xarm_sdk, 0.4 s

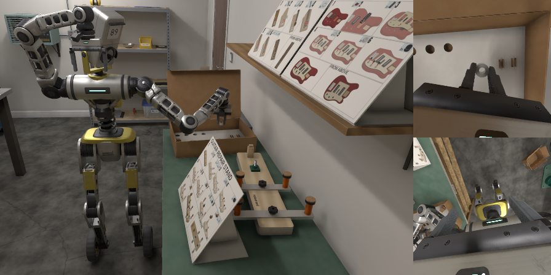R 278 22 512, 0 0 -100, 0 -100 0, 110. L -63 659 123, -31 7 -95, 22 98 0, 26. Base. Camera 1557 332 783, -90 13 -42, 13 99 4
right.set_servo_cartesian([278.3, 21.7, 512.0, 180.0, 0.0, -0.1])
right.set_gripper_position(850)
left.set_servo_cartesian([-63.3, 658.5, 122.5, -179.9, -18.3, 167.3])
left.set_gripper_position(201)
base.move(0.0, 0.0, 0.0)

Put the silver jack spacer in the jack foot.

right.set_servo_cartesian([278.4, 21.6, 512.0, 180.0, 0.0, -0.1])
left.set_servo_cartesian([14.4, 676.2, 129.3, -179.8, -18.1, 149.5])
left.set_gripper_position(0)
base.move(-0.1, 0.0, 0.0)
